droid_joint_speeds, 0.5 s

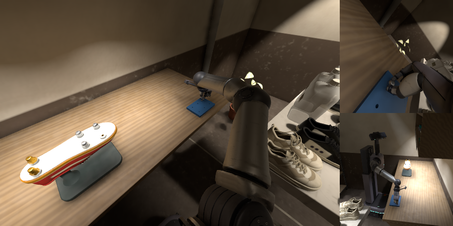R joints 129 60 21 62 84 62 -96, 497 -585 27, 1 0 -100, 13 -99 0, 6, tips 13 24 104, 14 48 106, 6 37 58, -8 34 52. Torso joints 653. Base. Head -36 44. Camera 116 -50 509, 58 -42 -70, -59 -81 0

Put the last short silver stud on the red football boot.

[0.20, 0.04, -0.04, 0.14, -0.07, 0.08, -0.03, 1.00, 0.000, 0.000, 0.000, 0.000, 0.000, 0.000, 0.000, 0.002, -0.009, -0.002, 0.002, -0.007, 0.000, 0.000, 0.000, 0.000, 0.00, 0.00]
